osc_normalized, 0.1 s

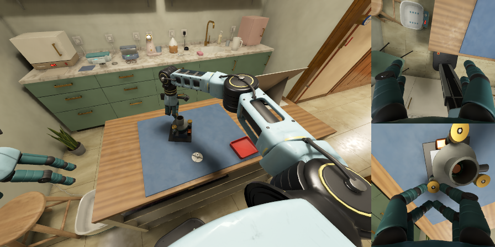R 613 -220 119, 0 0 -100, -79 62 0, 20, tips 18 -17 131, 19 19 131, -19 6 128, -19 -7 128. L 352 214 295, 0 0 -100, 0 -100 0, 112, tips 19 66 131, 19 -66 131, -19 -66 131, -19 66 131. Base. Head -28 47. Camera 125 -37 585, 60 -33 -73, -47 -88 0

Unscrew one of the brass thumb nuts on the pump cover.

[0.009, -0.018, -0.002, 0.000, 0.000, -0.284, 0.52, 0.001, -0.017, 0.001, 0.000, 0.015, 0.001, 0.000, 0.027, 0.005, 0.000, -0.027, 0.005, 0.000, 0.000, 0.000, 0.000, 0.000, 0.000, -1.00, 0.000, 0.000, 0.000, 0.000, 0.000, 0.000, 0.000, 0.000, 0.000, 0.000, 0.000, 0.000, 0.000, 0.000, 0.000, 0.000, 0.000]
